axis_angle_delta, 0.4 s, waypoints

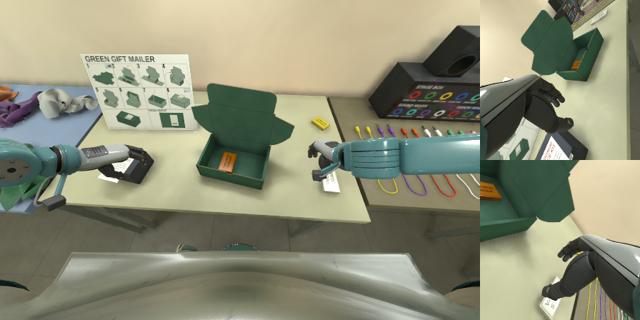R 391 -241 130, -2 -11 -99, 100 3 -2, 70, tips 15 5 125, 21 90 125, 4 90 125. L 365 315 151, 13 0 -99, -71 70 -9, 37, tips 15 -21 124, 21 -73 125, 4 -73 125. Base. Head 0 57. Camera 132 0 566, 54 0 -84, 0 -100 0

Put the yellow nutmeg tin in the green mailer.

right position: -5.4 -15.5 1.6; rotation: 0.61 -0.03 0.79 10.2; gripper: 6.7; thumb: 0.0 0.1 0.0; index: 0.0 -0.1 0.0; middle: 0.0 -0.2 0.0
left position: 0.0 0.0 0.0; rotation: 0.98 0.15 0.12 0.1; gripper: 3.7; thumb: 0.0 0.1 0.0; index: 0.0 -0.1 0.0
base: 0.0 0.0 0.0
